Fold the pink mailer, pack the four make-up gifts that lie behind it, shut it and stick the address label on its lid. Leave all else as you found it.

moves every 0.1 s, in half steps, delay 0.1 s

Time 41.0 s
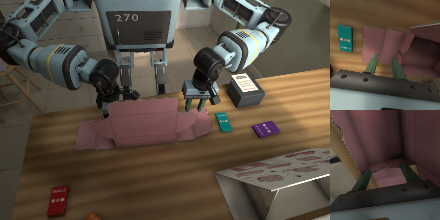C550 R455650363500600499514499401082e380586384 L530642371489599498401489488030e594582421

L584534507496500540500
L559560505495498548500
L518576499494498545500
R494520500 L481580494495498537500
L459560494497500523500e486534492
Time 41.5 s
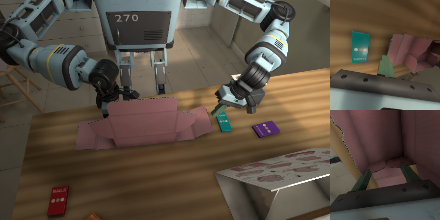C550 R455650363500600500513500401082e380587384 L549652373456590495411456488000e607588443

L457534495498500510500
L457510493
L459496494
L461482494502500494500
L467472497504502486500
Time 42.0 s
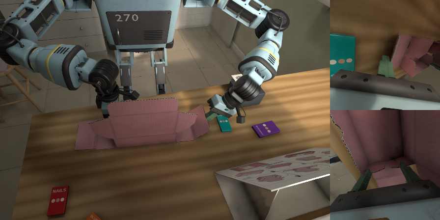C550 R454650363500600499513499401082e380586384 L539661372443582492419442489000e604593440

L467466497503502477500
L460458496504502471500
L452456495507502464500
L448458493506500459500e454468424
L448464493505500457500
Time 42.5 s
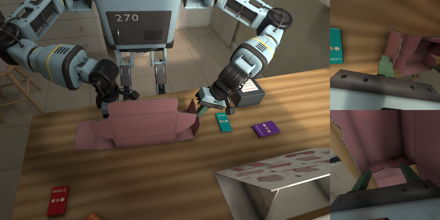C550 R454650363500600499514499401082e380586384 L530651371463593495408463488000e600588430

L448468493505500458522
L452472495505500463500
L457478495504500471540
L457490493501500483529
L457500493500500494535
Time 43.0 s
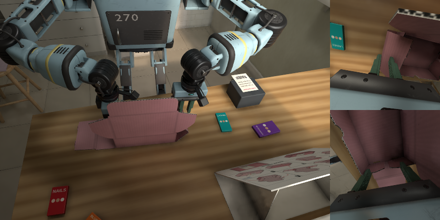C550 R454650363500600499514499401082e380586384 L517642369497600500401497487029e583581410

L461508494
L466514494501500498519
L474520495
L482522497
L490516498
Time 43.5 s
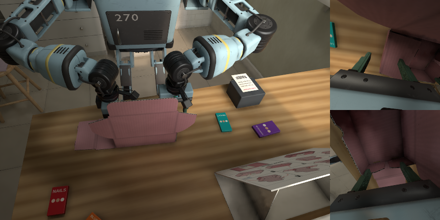C550 R454650363500600499514499401082e380586384 L508645368501600500401501487076e574583404

L496508498e499496497
L499504497
hold
hold
L499516497500502500500
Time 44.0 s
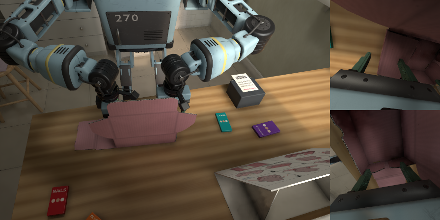C550 R454650363500600499514499401082e380586384 L506647368500600500401500487076e573583404

L501530498
L501526498
L501516498
hold
hold
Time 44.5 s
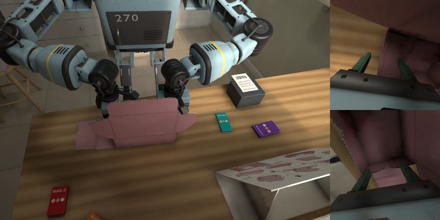C550 R454650363500600499514499401082e380586384 L506651368500600500401500488076e573585404

L499502497500500500484
hold
hold
L503504499
L503506499
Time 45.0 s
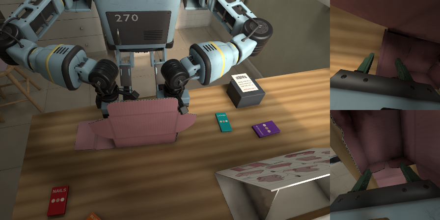C550 R454650363500600499514499401082e380586384 L506651367500600500401500488060e573585404

L496518498
L490532498501500498494
L492538499
L501540498500500500492
L509534499
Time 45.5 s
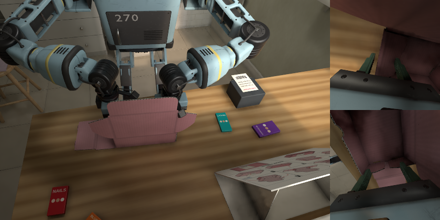C550 R454650363500600500514500401081e380586384 L505656367500600500401500488054e571588404

L515524500501500498486
L515514500
L513506499500500500487
L512498498
L516494498
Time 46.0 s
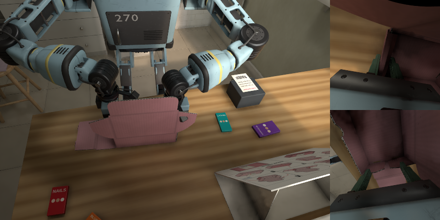C550 R454650363500600500513500401082e380586384 L507661368499600500401499488025e572591405

L514496497502500496490
L510498498502500496490
L507500499500500496491
L505502498500500496492
L503502499500500496493
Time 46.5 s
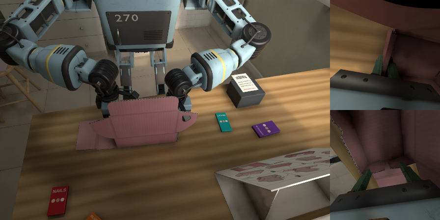C550 R454650363500600500513500401082e380586384 L509660368499600500401499488014e574590406

L499500497501500498495
L499500497501500498495
hold
L497500497500500500500
L497504497500500500504
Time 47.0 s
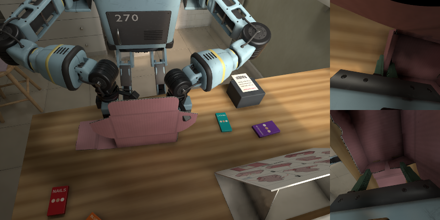C550 R454650363500600500513500401082e380586384 L509660368500600500401500488008e574590406

L497508497
L498512499
L498516499e498500499
L498522499
L498528499
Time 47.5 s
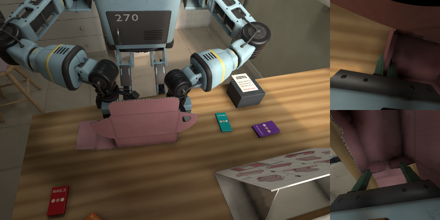C550 R454650363500600500513500401082e380586384 L509661368500600500401500488009e573590406

L498534499
L498536499500500500504
L498540499
L498544499
L498548499
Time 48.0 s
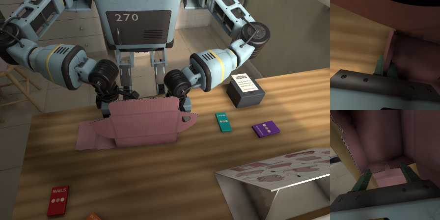C550 R454650363500600500513500401082e380586384 L509661368501600499401501488009e573590406

L498550499
L498552499
hold
R500504494500500500500 L499502493500500500500
L500492496
